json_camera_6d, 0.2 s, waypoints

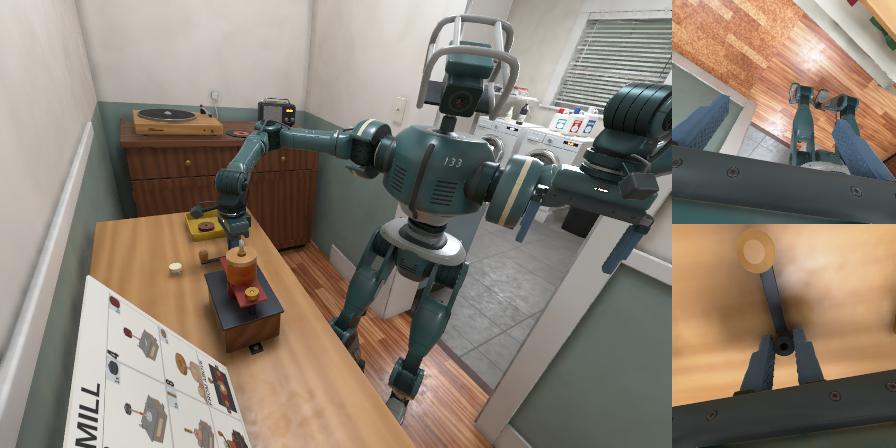R -286 78 851, -13 86 49, -57 -47 67, 21. L 360 39 481, -13 87 47, -82 -36 45, 110. Base. Camera 529, 13 -87 -47
{"right": {"position": [-0.286, 0.078, 0.851], "rotation": [-0.810, 0.193, -0.554, -0.572, -0.466, 0.675], "gripper": 0.021}, "left": {"position": [0.360, 0.039, 0.481], "rotation": [-0.564, 0.326, -0.759, -0.815, -0.365, 0.449], "gripper": 0.110}, "base": [0.000, 0.000, 0.000]}

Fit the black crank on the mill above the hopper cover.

{"right": {"position": [-0.274, 0.050, 0.818], "rotation": [-0.814, 0.182, -0.552, -0.565, -0.468, 0.680], "gripper": 0.000}, "left": {"position": [0.360, 0.039, 0.481], "rotation": [-0.564, 0.326, -0.759, -0.815, -0.365, 0.449], "gripper": 0.110}, "base": [0.000, 0.000, 0.000]}
